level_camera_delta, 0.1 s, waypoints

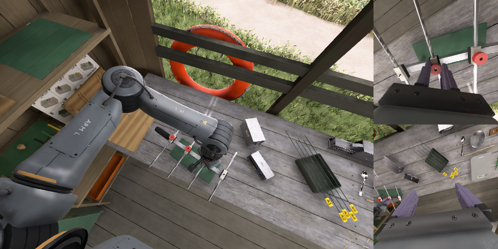R 633 311 72, 0 100 2, 87 1 -49, 94. L 87 675 143, 0 100 0, -47 0 88, 27. Base. Camera 798, 0 90 44, 100 0 0

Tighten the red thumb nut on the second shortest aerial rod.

R500500500 L500500500500553500489
